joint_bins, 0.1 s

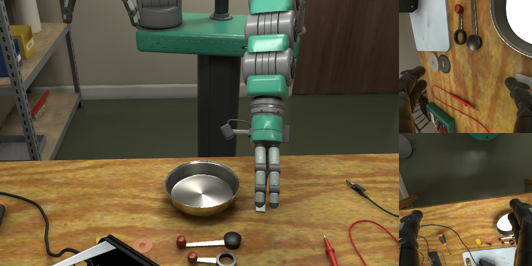R joints -16 11 9 12 -15 32 -91, 667 -193 1066, 0 0 -100, -9 100 0, 126, tips 0 -75 146, 12 74 147, -12 74 147. L joints -9 21 4 14 -15 8 15, 947 176 839, 64 3 -77, -77 -3 -64, 120, tips 0 69 145, 12 -68 147, -12 -68 147. Camera 1537 147 1333, -84 -12 -52, -14 99 0

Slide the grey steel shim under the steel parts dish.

128 128 128 128 128 128 128 255 128 128 128 128 128 128 128 128 128 126 128 131 127 136 130 117 231 128 125 128 128 132 128 128 132 128
